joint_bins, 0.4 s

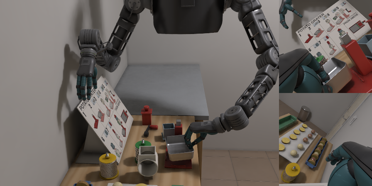R joints -1 27 15 124 31 -88 4, 470 -382 318, 0 0 -100, 100 0 0, 96, tips 15 -12 123, 21 106 124, 4 106 125, -13 107 122. L joints 32 25 -61 67 111 -53 -94, 448 15 79, -4 -39 -92, 8 92 -39, 0, tips 17 -40 123, 22 -53 126, 3 -50 124, -12 -46 121. Torso joints 593. Base. Camera 1550 -20 749, -92 -14 -37, -13 99 -5

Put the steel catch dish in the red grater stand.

128 128 128 128 128 128 128 255 128 128 128 128 128 128 128 128 128 128 128 128 131 121 129 113 132 111 111 0 127 128 129 128 128 128 128 127 129 128 128 128 128 128 128 128
